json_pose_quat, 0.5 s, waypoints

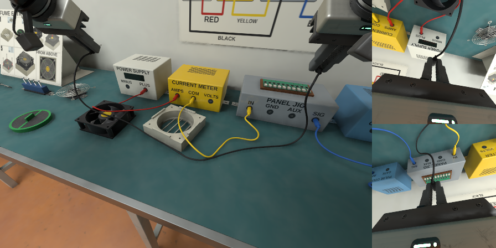R 474 -228 210, 56 -13 -82, 22 98 0, 10. L 558 306 210, 66 -14 -74, 21 98 0, 11. Base. Head 6 39. Camera 125 9 318, 77 8 -63, 10 -99 0
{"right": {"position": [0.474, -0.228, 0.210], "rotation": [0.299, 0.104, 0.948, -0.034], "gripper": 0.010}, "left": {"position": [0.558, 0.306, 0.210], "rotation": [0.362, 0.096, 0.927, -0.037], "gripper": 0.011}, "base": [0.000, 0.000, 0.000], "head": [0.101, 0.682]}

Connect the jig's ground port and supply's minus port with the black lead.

{"right": {"position": [0.494, -0.197, 0.096], "rotation": [0.190, 0.120, 0.974, -0.022], "gripper": 0.000}, "left": {"position": [0.617, 0.311, 0.091], "rotation": [0.258, 0.116, 0.959, -0.030], "gripper": 0.000}}
